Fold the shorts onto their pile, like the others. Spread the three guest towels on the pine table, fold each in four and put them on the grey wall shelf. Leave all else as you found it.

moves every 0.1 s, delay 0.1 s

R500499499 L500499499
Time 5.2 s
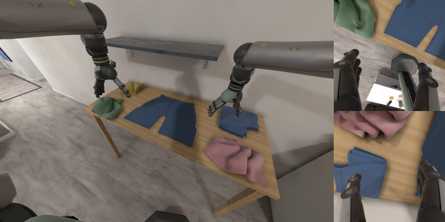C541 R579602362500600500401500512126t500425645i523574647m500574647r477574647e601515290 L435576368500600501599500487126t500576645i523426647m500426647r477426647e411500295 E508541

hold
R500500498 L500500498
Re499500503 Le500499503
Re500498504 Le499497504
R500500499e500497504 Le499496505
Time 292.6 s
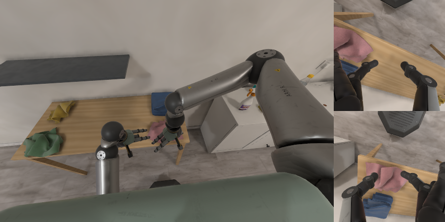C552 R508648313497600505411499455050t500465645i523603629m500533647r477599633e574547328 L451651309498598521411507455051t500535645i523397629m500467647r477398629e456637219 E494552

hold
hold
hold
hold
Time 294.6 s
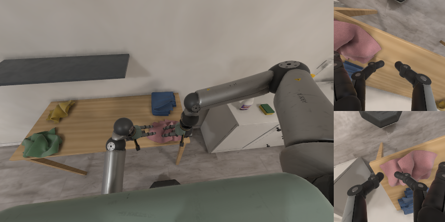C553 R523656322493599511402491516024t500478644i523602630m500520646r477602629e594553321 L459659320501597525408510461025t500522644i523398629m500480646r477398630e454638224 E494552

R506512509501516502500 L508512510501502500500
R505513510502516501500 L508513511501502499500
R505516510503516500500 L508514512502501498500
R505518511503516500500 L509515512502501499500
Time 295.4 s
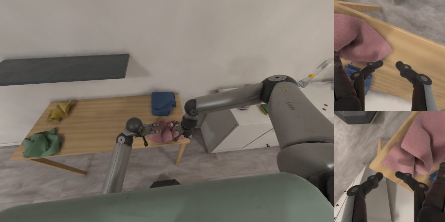C553 R528671332499598520421487560027t500476645i523603629m500521646r477603629e594564320 L467672331503596528407513465028t500524645i523397629m500478646r477398630e447638230 E494552

R501514506502510500500e494509501 L507512507501501499500
R501509504502506500500 L504508504501501499500
R500504501501503500500 L502503501
hold
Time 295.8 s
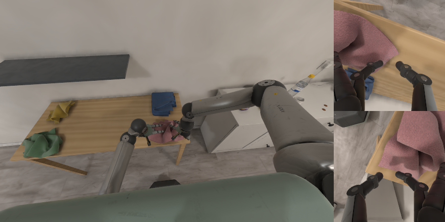C553 R529678336502597523432485571027t500476645i523603629m500521646r477603629e591569320 L470679335505596529407514467028t500524645i523397629m500478646r477398630e444638233 E494552

R499499499
hold
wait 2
R499499499
R498499499
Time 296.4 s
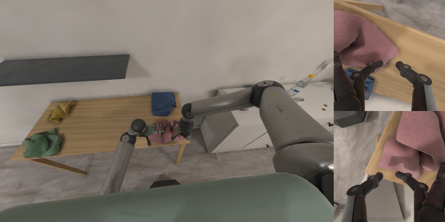C553 R529679336502597523432485572027t500476645i523603629m500521646r477603629e590569320 L470679335505596529407515467028t500524645i523397629m500478646r477398630e444638233 E494552

hold
hold
hold
R500501499499500501500 L501501499
R500504499496501501500 L502504499500500501500
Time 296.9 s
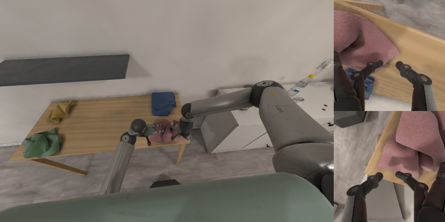C553 R528679336502597523432485572027t500476645i523603629m500521646r477603629e590569320 L470679335505596529407515467028t500524645i523397629m500478646r477398630e444638233 E494552

R500506500494502502500 L503506498499500503500
R499507501492502503500 L504508498499501504500
R500508500490502504500 L504509498499501504500
R500509500490502504500 L503509498499501504500
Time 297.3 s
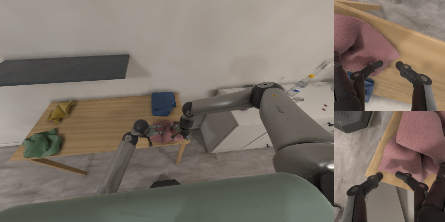C553 R528682336500599514434489574027t500476645i523603629m500521646r477603629e591571320 L471682335501596528406511468028t500524645i523397629m500478646r477398630e440638235 E494552

R500509500493502502500 L501509498
R500508499 L500508499499500501500
R500507498 L500507499
R500506499 L500505499
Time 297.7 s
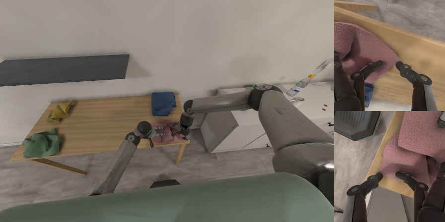C553 R528686336497600504436495577027t500476645i523603629m500521646r477603629e591573319 L472686334497596526405506468028t500524645i523397629m500478646r477398630e436637238 E494552

R500504499i500499501 L500504498
R500503499 L500503499
Rt500500501i500498502
hold
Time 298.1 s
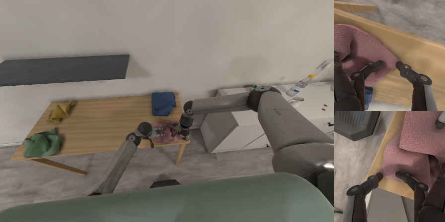C553 R528687336497600504436495577027t500477644i523604628m500521646r477603629e591574319 L472688334497596526405506468028t500524645i523397629m500478646r477398630e435637238 E494552

R500503499i500497503
Rt500499501m500501501
Ri500497503
Ri500497503 L500502499
L500504499
Ri500497502 Lt500500501
Ri500497502m500501500
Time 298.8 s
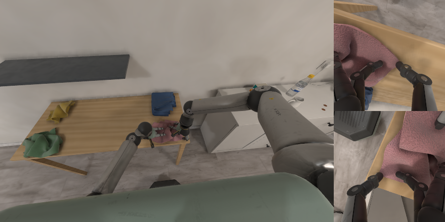C553 R528687336497600504436495577027t500477645i523603629m500522647r477603629e591574319 L472688335497596526405506468028t500524644i523397629m500478646r477398630e435637239 E494552

Rt500498501i500497502 Lr500498498
hold
Rt500500501i500499501m500498500 Lt500499500m500501500r500499499
Rt500504501i500500501m500495500 Lt500495500m500504500
Rt500504500
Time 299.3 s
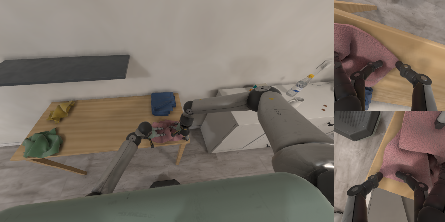C552 R528687337497600504436495577027t500477645i523603628m500521647r477603629e591574319 L472688335497596526405506468027t500523645i523397629m500478646r477398630e435637239 E494552

Rt500505500i500499501m500495500 Lm500504500
Rt500499500m500495500 Lt500496500m500504500
Rm500495500 Lt500496500m500504500
Rt500498500m500494500 Lm500504500
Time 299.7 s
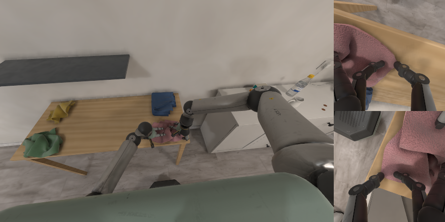C552 R528687336497600504436495577019t500479645i523604628m500516647r477603629e590574319 L472688335497596526405506468018t500518644i523397629m500483646r477398630e435637239 E494552

Rm500494500 Lt500496500m500505500
Rm500494500 Lt500497501
Rm500494500 Lt500497501m500505500
Rm500494500 Lt500497501m500505500
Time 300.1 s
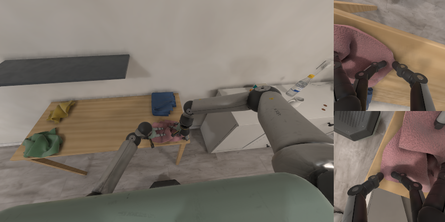C553 R528687336497600504436495577014t500478644i523603628m500510647r477603629e591574319 L472688335497596526405506468010t500515644i523397629m500487647r477398630e435637239 E494552

Rm500494500 Lt500496501m500505500
Rm500494500 Lt500496500m500506500
Rm500494499 Lt500495500m500506499
Rt500504499m500492496r500499501 Lt500495500m500507499
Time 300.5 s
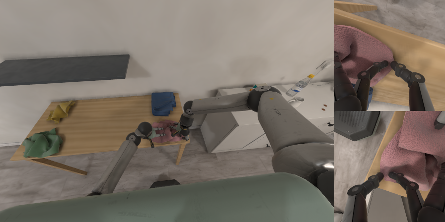C553 R528687337497600504436495577009t500478644i523603628m500505647r477603629e591574319 L472688335497596527405506468002t500511645i523397629m500491647r477399630e435637239 E494552

Rt500515495i500495505m500479487r500496503 Lm500507499
Rt500523490i500494505m500469477r500494505 Lt500495500
Rt500523490m500471478r500494505 L499503499t500499500m500503499
Ri500494505m500474480r500494505 Lt500490495i500503503m500517491r500501500
